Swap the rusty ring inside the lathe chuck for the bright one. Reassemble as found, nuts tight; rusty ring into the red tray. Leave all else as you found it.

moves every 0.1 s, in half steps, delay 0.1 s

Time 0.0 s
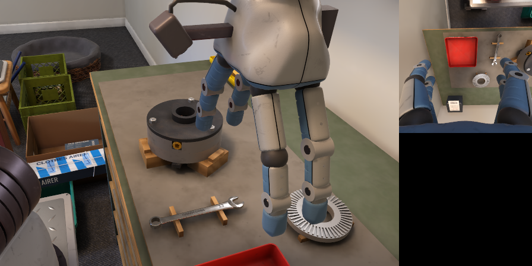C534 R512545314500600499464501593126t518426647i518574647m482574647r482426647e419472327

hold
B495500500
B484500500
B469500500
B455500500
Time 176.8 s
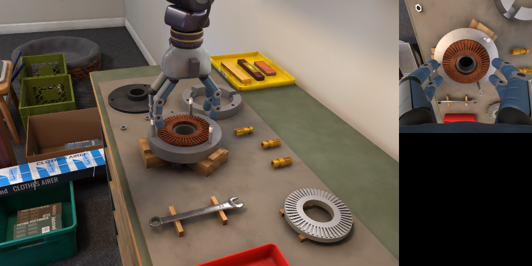C534 R494588405500600500593500538101t518441646i518558646m482557647r482443647e432485347

hold
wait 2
R500512500500502500500t500502500i500499500r500501500
R502526500m500499500
R502528500t500506501i500493501m500493501r500507501
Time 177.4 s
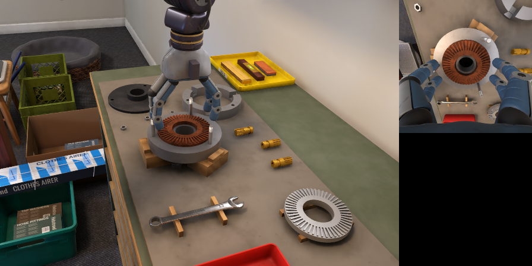C534 R494590405500600500593500537101t518442646i518559647m482558647r482442647e432485348

R500522500t500501500i500499500m500499500r500501500
R500512500500502500500t500501500i500497500m500498500r500502500
Rt500505500i500491500m500492500r500509500
Rt500516501i500476500m500477500r500524500
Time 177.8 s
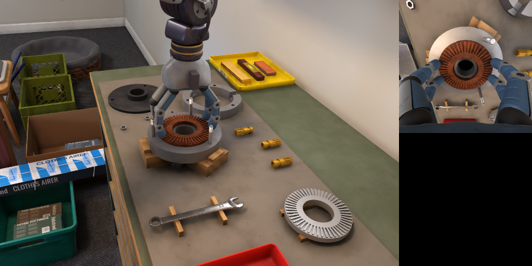C534 R494594405500600500593500536095t518445647i518555647m482555647r482445647e434486349

Rt500527499i500462496m500462496r500539496
Rt500526498i500461495m500461495r500540495
hold
hold
hold
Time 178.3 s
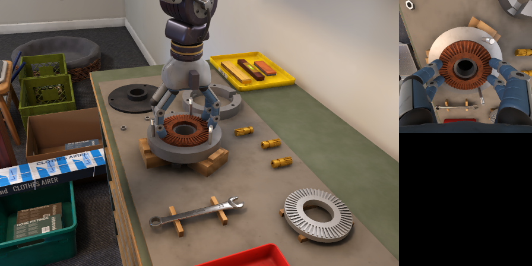C534 R494594405500600500593500536088t519449647i518552647m482553647r482447647e434486349

R498506500498498500500t500525497
hold
R500506500500498502500
hold
hold
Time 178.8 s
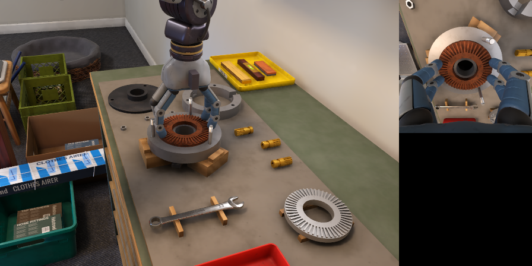C534 R494594405500600500593500537088t519449647i518552647m482553647r482447647e434486349

R498498499
R498492499
R498488499
R500484500
R500482500
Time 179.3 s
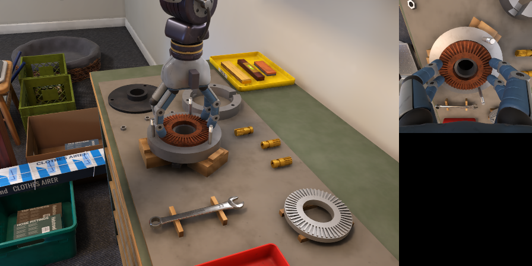C534 R494593405500600500593500537088t519449647i518553647m482553647r482447647e433486349

R500484500
R502488501
R507492502
R507494502
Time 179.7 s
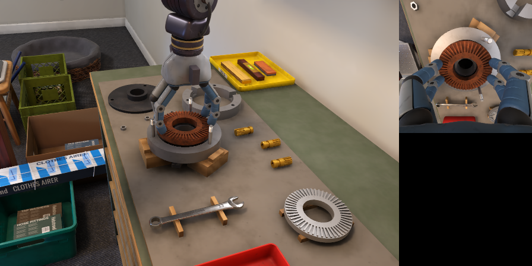C534 R494591405500600500593500537088t519449647i518553647m482553647r482447647e433486348

R507498502
R504496501
R502498500
R500498500500502500500
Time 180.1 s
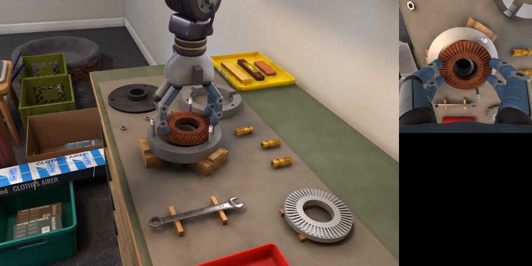C534 R495592406500600500593500537088t519449647i518553647m482553647r482447647e434486349

R500504500500504500500t500524498i500462495m500462495r500539495
Rt500514501i500474500m500474500r500527500
Rt500497502i500498503m500498503r500503503
R498500500t500483500i500515500m500515500r500486500
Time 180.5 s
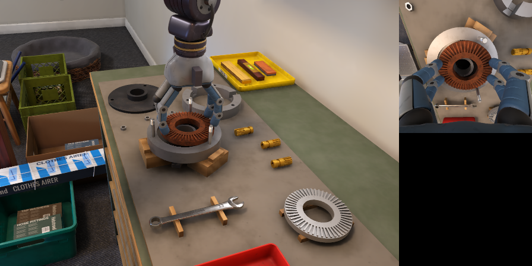C534 R496592406500600500593500536087t519449648i518552647m482552647r482447647e434486349

Ri500519498m500519498r500483498
R500504500498498500500t500482497i500521496m500521496r500480496
Rt500492498i500509498m500509498r500491498
R500500500500498502500i500501500m500501500r500498500
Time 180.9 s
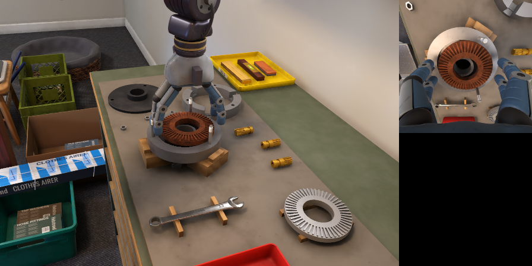C534 R495592406500600499593500536125t519430647i518571646m482571646r482430646e434486349

Rr500502501
Rt500502500
hold
hold
R498506500
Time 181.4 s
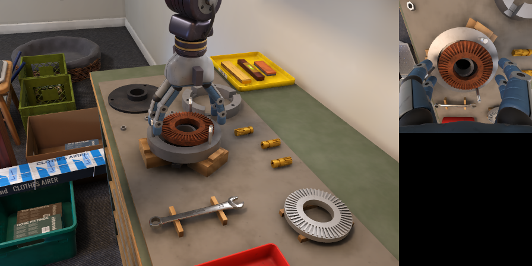C534 R495592406499600500593501537124t519430646i518570647m482570647r482430647e434486349

R498510499500500498500
R498512499
R500512500t500501500i500498500m500498500r500501500
R500510502t500505500i500495500m500495500r500505500
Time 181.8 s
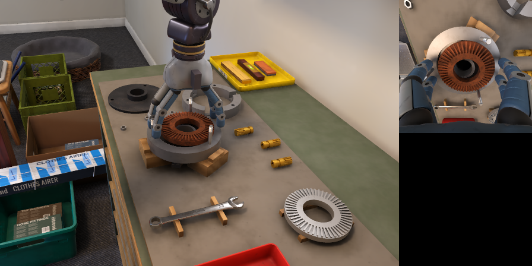C534 R495594406500600500593500537124t519431646i518570647m482570647r482430647e434487349

R500504500500502500500t500508500i500492500m500492500r500508500
Rt500510500i500490500m500490500r500510500
Rt500509500i500489500m500489500r500510500
Rt500507500i500501500m500501500r500511500
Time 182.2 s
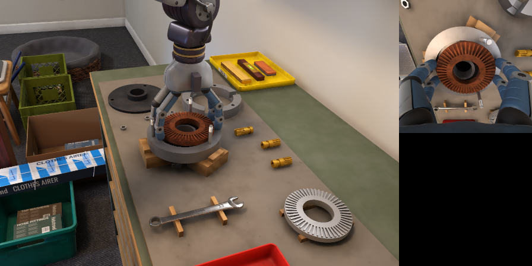C534 R495595406500600500593500536107t519439646i518562646m482562647r482439647e435487350

Rt500504502i500486502m500486502r500512502
R500498500500498500500t500514503i500470502m500470502r500527502
Rt500522502i500454498m500454498r500538499
Ri500458499m500458499r500540499
